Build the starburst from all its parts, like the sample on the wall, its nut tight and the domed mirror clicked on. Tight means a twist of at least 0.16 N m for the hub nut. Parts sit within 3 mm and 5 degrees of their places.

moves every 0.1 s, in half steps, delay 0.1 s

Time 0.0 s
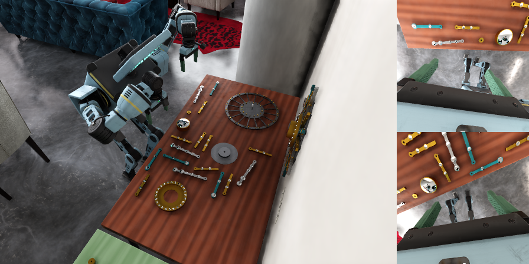C548 R451727482500600500442500419110e397708441 L490712569500600500443500418110e475670645

hold
R500494500 L500494500
R498480501e495478503 L498482501e489478501
R498464501e494462505 L496466502e483458502
R498452501499500498500e495454507 L496452502499500498500e484450499
R500450500e497454508 L500448500e487452497
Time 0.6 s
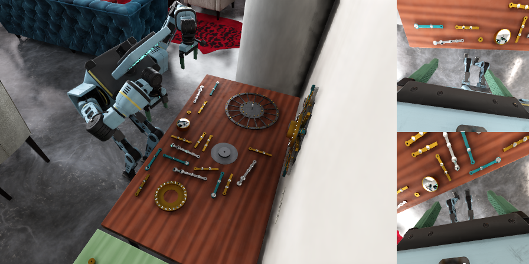C548 R451721482500600500442500419110e397703441 L489706569500600500443500418110e473665645

R500454500e496456506 L502454499e489454497
R500458500e496458506 L502460499e492456497
R500460500e496458506 L500460500e492458497
R502462499e498462505 L500460500e494460496
R502468499e497466504 L502466499e496462497
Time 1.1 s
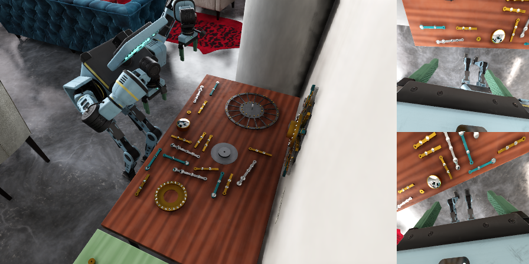C548 R451709482500600500442500419110e395691443 L489694569500600500443500418110e470653644

R502478499e496468502 L502478499501500502500e499462498
R502492499501500502500 L502492499
hold
R500502500
hold
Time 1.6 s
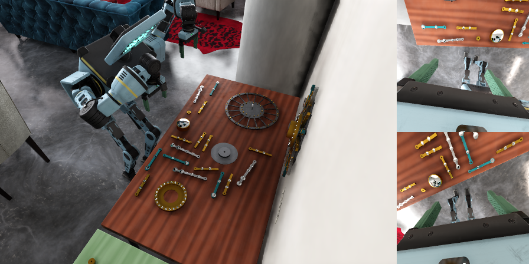C548 R451705481499600500442500419110e395685444 L490690569499600501443500418110e469646644

hold
R490504494500500500460 L500506509500500500460e513512511
R477510487500500500460e469496484 L502516521500500500460e523528527
R461520477500500500460e444488475 L505532540500500500460e520538544
R443528468499500498460e421486469 L505544558500500500460
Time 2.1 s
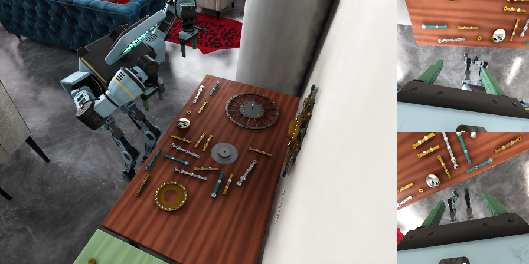C548 R448707480499600500442500419080e392685442 L490693572499600500442500418082e472649646

R430536460500500500460e404492466 L504552570500500500460e500548570
R423540456500500500467e404508466 L505558576500500500466e498558575
R421540455e408526469 L506560578
R423542454e409538472 L509560579
R423542454e410542479 L509560579
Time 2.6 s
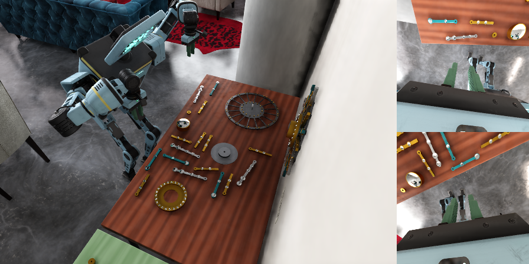C548 R428718468501600500442500419026e367686433 L492708593499600500443499418026e473665665

R427538459e412536487 L506556573501500497500
R450524472 L505538549
R475512486 L503518523
R489506492 L502508513
R492506493 L500508509
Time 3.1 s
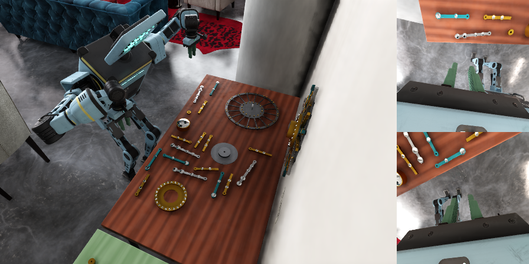C548 R414725461500600500442500419026e349694430 L493718607500600500443500418026e476689678

R491504496 L501508511
R490504494 L501506511
R490504494 L501506511
R490506494 L501508511
R490506494 L501508511
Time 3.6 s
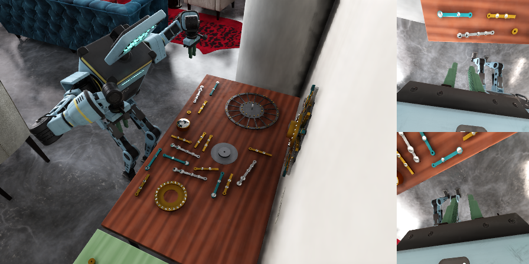C548 R411726459500600500442500419026e346696430 L493720609500600500443500418026e478696679

R490506494 L501508511
R490504494 L502508508
R490504494 L502508508e497512504
R490506494 L502506508500502500500e493502504
R488506495 L500504509e487496509
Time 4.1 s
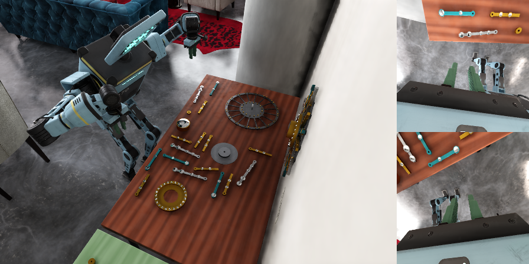C548 R409728458500600500442500419026e342697430 L494722612500600500443500418026e479702679

R488506495 L500508509e483492511
R484508490 L502514517e455466526
R475514486 L503526532e420438537
R466518482 L501532542e408436536
R465518480 L502532544500500500500e422456527
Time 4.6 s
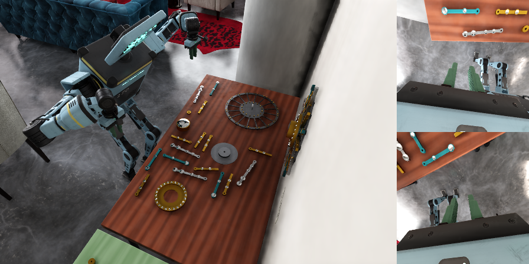C548 R403731455500600500442500419026e336700431 L494727618500600500443500418026e468695685

R471514483 L504538552e426472522
R477512487 L506544555e429480519
R487508493 L504536547
L502522530
R500500500 L503510514
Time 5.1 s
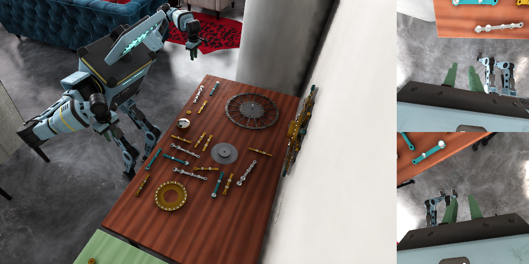C548 R397734452500600500442500419026e327703433 L495737631500600500443500418026e448687691

hold
hold
hold
L500500500e509520504
Le517540507
Le519544506
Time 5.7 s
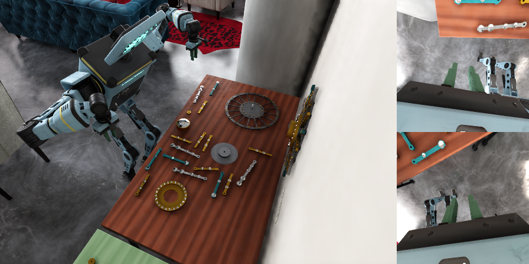C548 R397734452500600500442500419026e327703433 L495738632500600500443500418026e447689692

Le520544503
L500498500e519542502
Le518538500
Le517532498
L502500499502502499500e519530497
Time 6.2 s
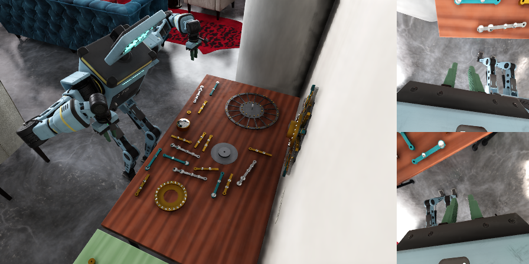C548 R397734452500600500442500419026e327703433 L495738633500600499443500418026e452700693

Le519534497
Le516532496
L501498502e513530498
Le513524495
hold
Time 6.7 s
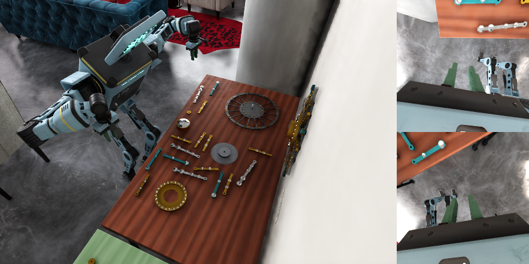C548 R397734452500600500442500419026e327703433 L496738633500600500442500418026e456709692

hold
hold
L503502487500498500500
L505504470
L513508446
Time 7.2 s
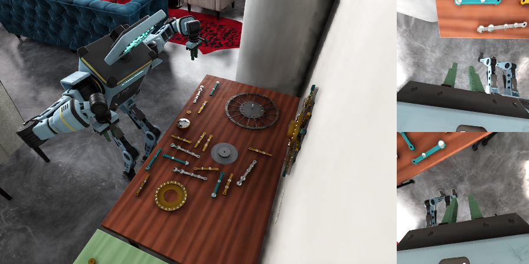C548 R397734452500600500442500419026e327703433 L496738632500600500443500418026e458710692

L519512423500498500500
L522516408500496500500
L521516401497496499500
L515516398497496499500
L505516396
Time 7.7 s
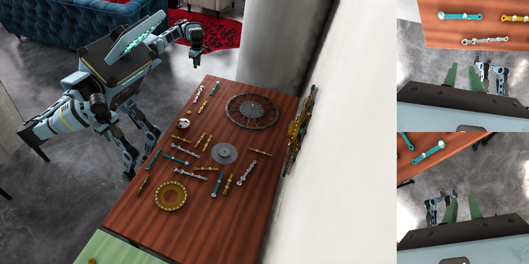C548 R397734452500600500442500419026e327703433 L501741611500600500445500417026e478709680

L494518397500496500500
L482518399500496500500
L477516399497496499500e561502408
L477516399497496499500e553500403
L477516399e547502399
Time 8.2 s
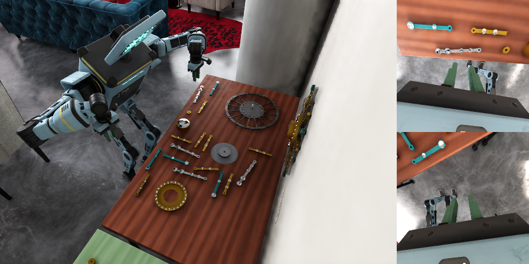C548 R397734452500600500442500419026e327703433 L499746582500600500448500415026e499710656

L476518400500496500500
L476518400498496501500
L475518398498496501500
L477518399497496499500
L477518399497496499500
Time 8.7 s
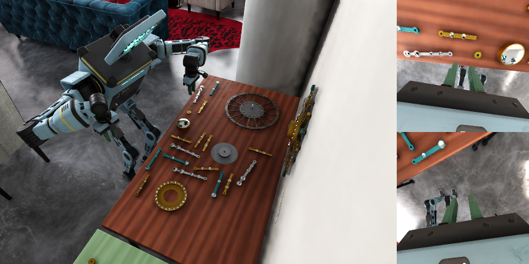C548 R397734452500600500442500419026e327703433 L492751555499600501451500413026e509712627

L476516400500496500500e501500396
L476516400500496500500
L476516397
L476518400497496499500
L476516400
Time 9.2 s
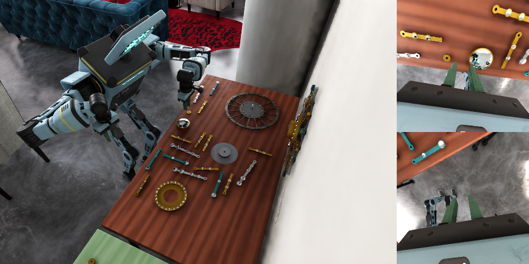C548 R397734452500600500442500419026e327703433 L486756526500600501454501411026e509714598

L477516399498496501500
L477518399500496500500e460496406
L477520399499496498500
L479522407
L483530423498498501500
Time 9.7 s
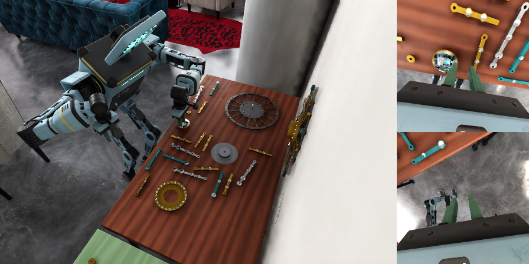C548 R397734452500600500442500419026e327703433 L480762499500600501458501409026e499714571

R500500500 L491532455
L498528483
L503516496
hold
hold
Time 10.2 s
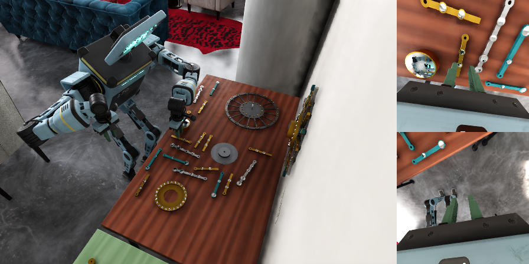C548 R397734452500600500442500419026e327703433 L477769488500600500459500409026e492718562

hold
hold
L504512503500498500500
L505528504
L507544505500498500500
L507552505498496501500
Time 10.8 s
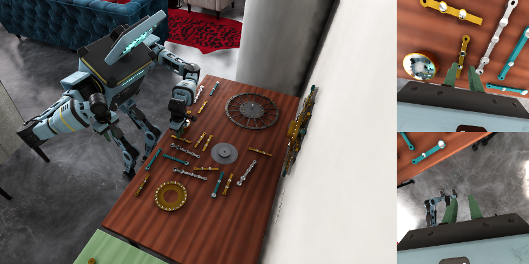C548 R397734452500600500442500419026e327703433 L478772488500600500460500408026e492719563

L506546504e503520510
L503534501500500500500e499510503
L500516500
hold
L500500500
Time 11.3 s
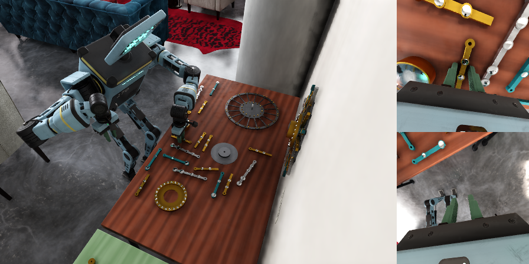C548 R397734452500600500442500419026e327703433 L479782489500600500461500408026e492724564

L500500500500500500474
hold
hold
hold
hold
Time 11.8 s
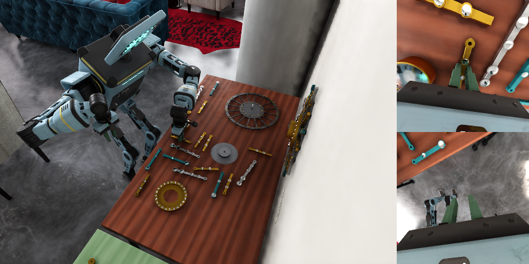C548 R397734451500600500442500419026e327703433 L479782489500600500461500408011e493724564

hold
L500486500
L501468502
L507440505
L517422516500502500500
L541438540500504500500
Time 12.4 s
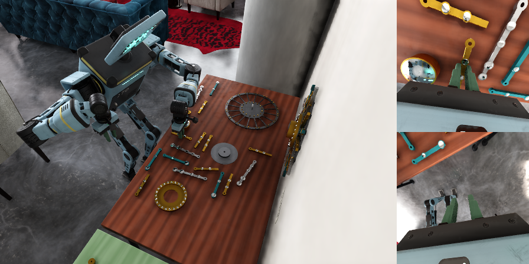C548 R397734451500600500442500419026e327703433 L480772490500600500461499408011e493721565

L565466561502506499500e541478562
L580486572502508499500e543488575
L581494575500510500500e539498581
L581500575501508502500e533500577
L580500573501508502500e527500574
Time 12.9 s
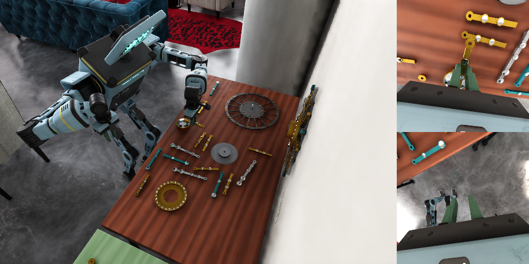C548 R397734451500600500442500419026e327703433 L499765508500600499454499411011e504716581

L580500573502508499500e522496574
L580500573502508499500
L583500574500510500500
L583500574500508500500
L581500575500508500500
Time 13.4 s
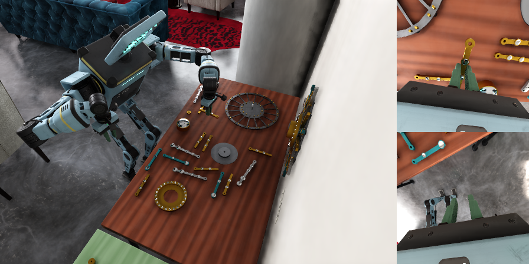C548 R397734451500600500442500419026e327703433 L521765528500600500447499415011e509716602

L581500575502508499500
L580500573502508499500e501490551
L580500573500508500500
L582500572499508498500
L583500574500508500500
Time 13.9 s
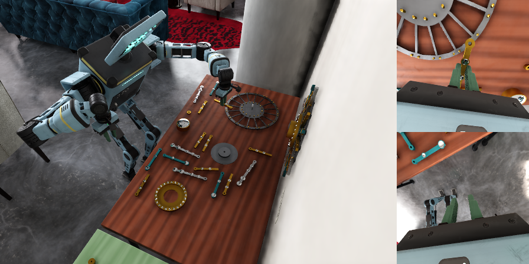C548 R397734451500600500442500419026e327703433 L543765549499600500441499419011e510715617

L580500573502510499500
L580504572502510499500
L570518563500508500500e497498511
L559534553499506498500
L533538530
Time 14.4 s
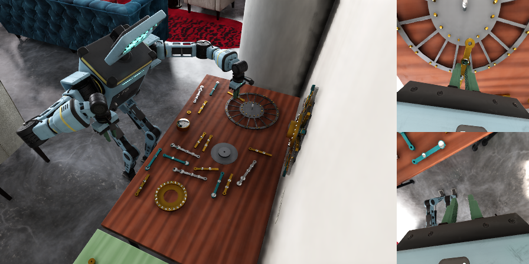C548 R397734452500600500442500419026e327703433 L564768568499600499434499425011e510715622

L511534508
L502518499
hold
hold
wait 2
L496506502501498502500
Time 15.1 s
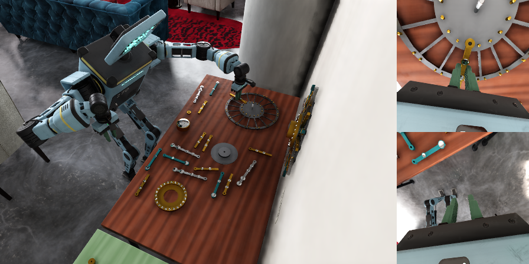C548 R397734452500600500442500419026e327703433 L567774571500600500434500425011e510718622

L493512504
L491516505501498502500
L493516504
L496514502500498500500
L500510500
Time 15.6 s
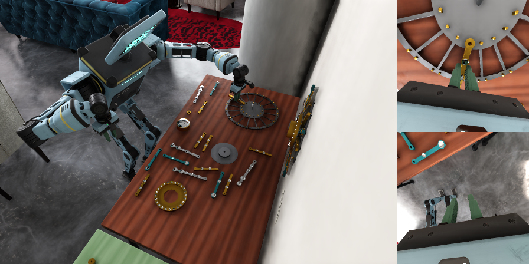C548 R397734452500600500442500419026e327703433 L565777572499600500435500424011e510719624

L499510498
L499510498
L500506500
L500504500500500500515
hold
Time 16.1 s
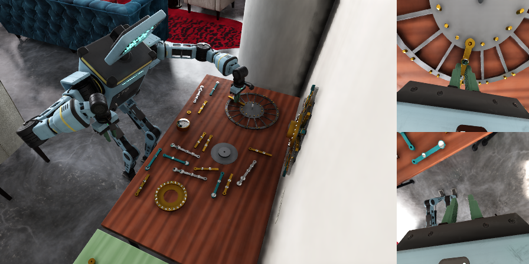C548 R397734452500600500442500419026e327703433 L565780572499600500435500424011e509720624

hold
hold
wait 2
L500486500
L500468500
L493442499500504500500
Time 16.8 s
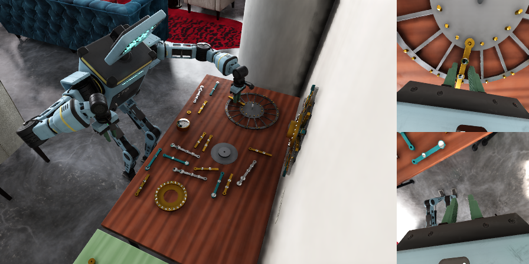C548 R397734451500600500442500419026e327703433 L565778572499600500435500424026e509720624

L483428498500512500500
L467446492502522499500e498472519
L452474489502530499500
L446490487501536502500
L446498487499538503500
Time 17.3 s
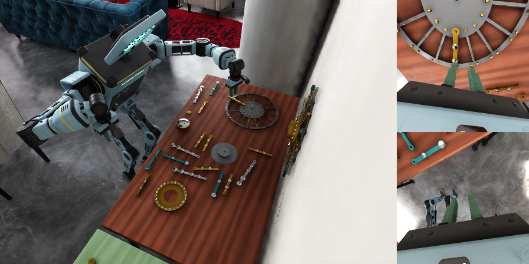C548 R397734451500600500442500419026e327703433 L557765570500600501422501437026e509714628

L445502485500538500500
L444502488500536500500
L444500488500536500500
L446500487500536500500
L445500485501536502500
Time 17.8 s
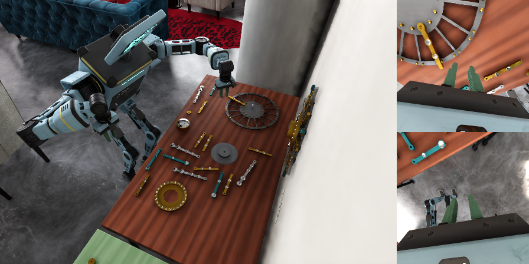C548 R397734452500600500442500419026e327703433 L541765566500600500405500468026e508715633

L445500485501536502500
L443500486500536500500e499494507
L444500488500536500500
L446500487500536500500
L446500487498536501500
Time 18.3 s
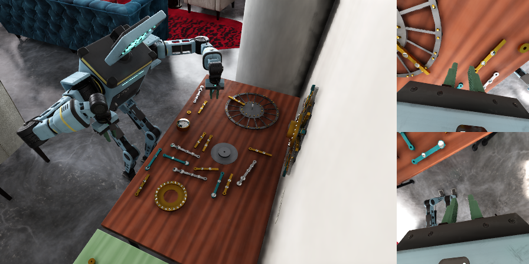C548 R397734451500600500442500419026e327704433 L526765562500600500400500503026e508715635

L446502487501536502500
L446502487501536502500
L448508486500534500500
L455516487500530500500
L472524494500518500500
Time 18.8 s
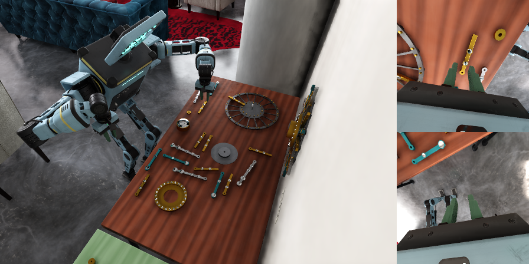C548 R397734451500600500442500419026e327703433 L512766558500600500406500535026e508716634

L490526498500506500500
L497518499
hold
hold
hold
hold
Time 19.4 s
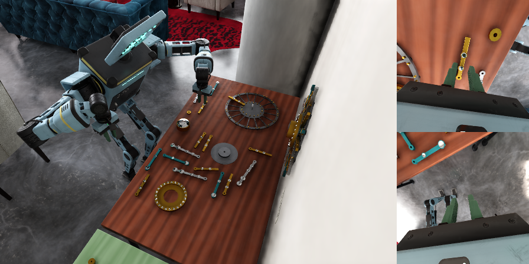C548 R397734451500600500442500419026e327703433 L509771557500600500409500540026e508718633

L502510499
L502522499
L502536499500498500500
L500544500498496501500e497514499
L500540500e497510504
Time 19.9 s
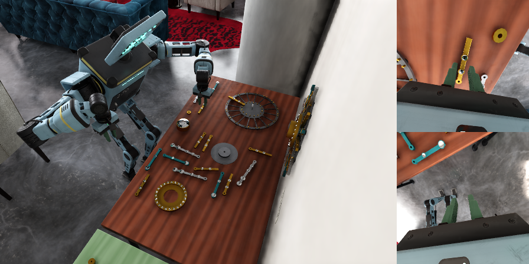C548 R397734451500600500442500419026e327703433 L510776557500600500408500539026e508720633

L500528500
L500516500
hold
hold
L500500500500500500474
hold
